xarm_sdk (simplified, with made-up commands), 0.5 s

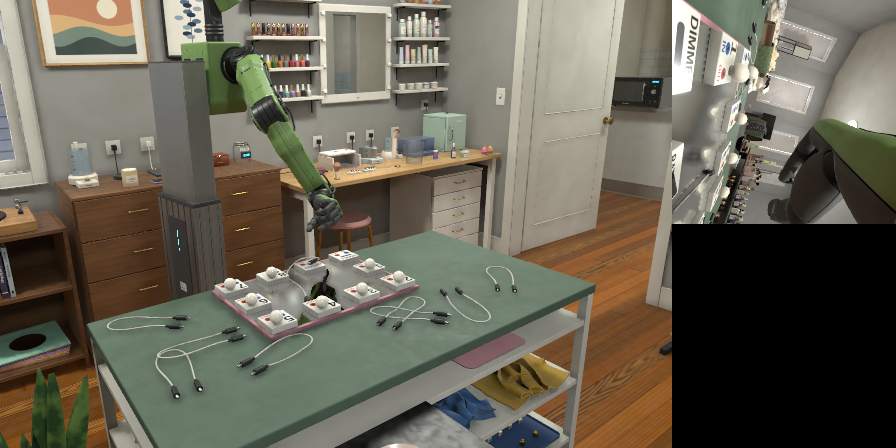R -99 -680 981, -93 -27 -26, 21 -95 23, 12, tips 15 27 124, 15 66 125, 6 44 74, -10 40 66. Base. Camera -1008 -1728 1415, 65 70 -29, 72 -69 -2
arm.set_servo_cartesian([-99.5, -679.9, 980.6, 137.6, 69.7, -28.2])
arm.set_gripper_position(111)
arm.move_thumb(14.8, 27.4, 124.2)
arm.move_index(15.0, 66.3, 125.2)
arm.move_middle(6.5, 43.6, 74.4)
arm.move_ring(-10.1, 40.0, 65.6)
base.move(0.0, 0.0, 0.0)

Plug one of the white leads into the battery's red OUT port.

arm.set_servo_cartesian([-91.7, -658.3, 923.2, 162.0, 60.2, -2.6])
arm.set_gripper_position(115)
arm.move_thumb(14.8, 28.3, 124.4)
arm.move_index(15.1, 66.4, 125.6)
arm.move_middle(6.4, 43.8, 74.1)
arm.move_ring(-10.2, 40.0, 65.5)
base.move(-0.1, 0.0, 0.0)
